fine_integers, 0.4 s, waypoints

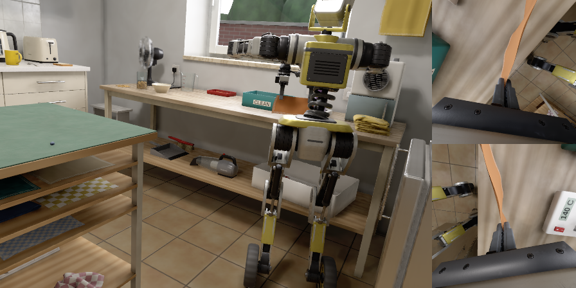R 402 -22 897, 0 0 -100, 100 -4 0, 2. L 409 133 897, 0 0 -100, -100 -3 0, 2. Base. Camera -1434 205 1121, 95 14 -28, 17 -98 8
40152,-2219,89657,-22589,-21808,0,225,40873,13271,89743,-22577,21832,-43,245,0,0,0

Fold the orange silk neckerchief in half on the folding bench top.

40109,-2197,89674,-22586,-21821,-18,32,40834,13285,89756,-22622,21785,-43,502,-310,-107,2449
